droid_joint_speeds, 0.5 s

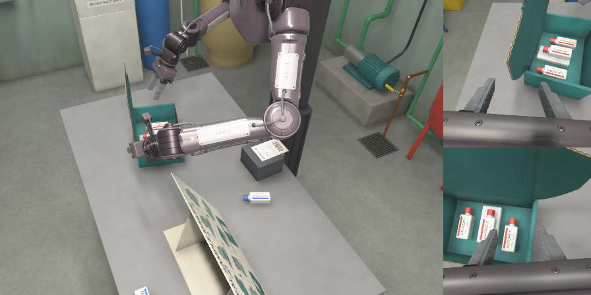R joints -15 27 -30 118 -3 -63 36, 409 -113 166, 48 11 -87, 15 -99 -4, 56. L joints 16 45 -26 82 -61 5 8, 497 191 184, 25 -72 -65, -97 -22 -13, 64. Torso joints 933. Base. Camera 537 1154 1118, -22 -68 -70, -96 27 3

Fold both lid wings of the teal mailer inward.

[-0.33, 0.76, 0.90, 0.07, -1.09, 1.33, 0.13, 0.45, 0.02, 0.00, -0.01, -0.02, -0.01, 0.00, 0.00, 0.41, -0.003, 0.000, 0.000, 0.000]
